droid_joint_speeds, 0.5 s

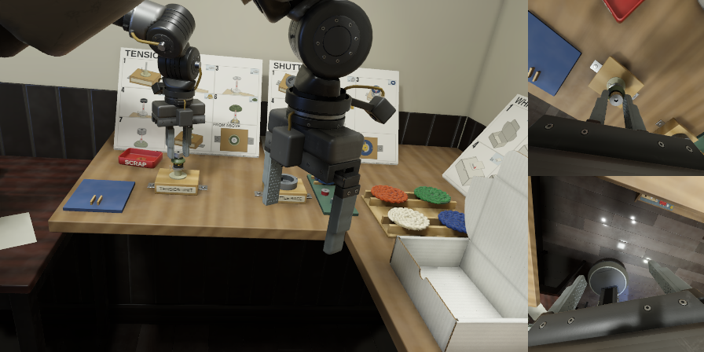R joints 132 21 -128 88 -71 39 151, 566 -238 217, 0 0 -100, 0 -100 0, 110. L joints 114 20 -130 70 -68 32 -135, 639 284 93, 0 0 -100, 100 -5 0, 26. Torso joints 670. Camera 268 -554 462, 55 73 -41, 82 -56 10

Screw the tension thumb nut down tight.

[0.00, 0.00, 0.00, 0.00, 0.00, 0.00, 0.00, 0.00, -0.09, 0.04, 0.22, -0.09, -0.20, -0.12, 2.09, 0.76, -0.001]
